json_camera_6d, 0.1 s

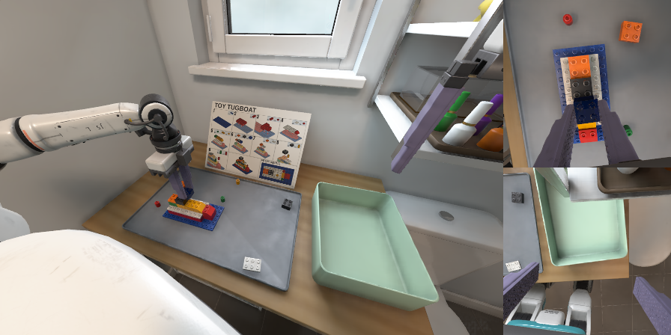R 281 16 223, 0 77 64, 85 34 -40, 128. L -210 73 536, -1 76 65, 25 -63 74, 30. Base. Head 31 40. Camera 515, 0 -77 -64
{"right": {"position": [0.281, 0.016, 0.223], "rotation": [0.522, -0.548, 0.653, 0.853, 0.336, -0.400], "gripper": 0.128}, "left": {"position": [-0.210, 0.073, 0.536], "rotation": [-0.968, -0.170, 0.185, 0.251, -0.629, 0.736], "gripper": 0.030}, "base": [0.000, 0.000, 0.000], "head": [0.549, 0.699]}

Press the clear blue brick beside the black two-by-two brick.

{"right": {"position": [0.281, 0.016, 0.223], "rotation": [0.522, -0.549, 0.653, 0.853, 0.336, -0.400], "gripper": 0.128}, "left": {"position": [-0.203, 0.083, 0.534], "rotation": [-0.959, -0.181, 0.220, 0.285, -0.617, 0.734], "gripper": 0.018}, "base": [0.000, 0.000, 0.000], "head": [0.549, 0.699]}
